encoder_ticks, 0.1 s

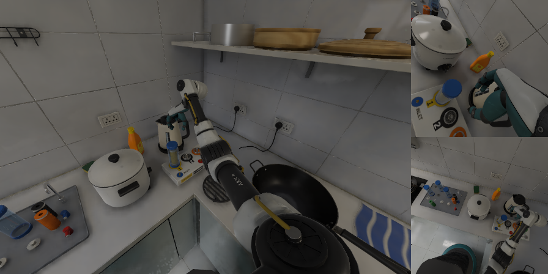R joints 65 30 62 45 -100 -40, 613 -427 1067, 0 1 -100, 83 56 0, 43, tips 14 18 124, 24 75 125, 7 76 125, -10 40 66, -22 39 60. Torso joints 347. Base. Head -45 34. Camera 70 -77 1465, 57 -58 -58, -71 -71 2
2788,2387,2748,2556,908,1596,43,14,18,124,24,75,125,7,76,125,-10,40,66,-22,39,60,347,0,0,2048,1535,2433

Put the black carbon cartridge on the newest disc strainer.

2786,2383,2756,2552,905,1600,43,15,18,124,24,76,125,7,76,125,-10,40,66,-21,39,59,347,6,27,2098,1536,2434
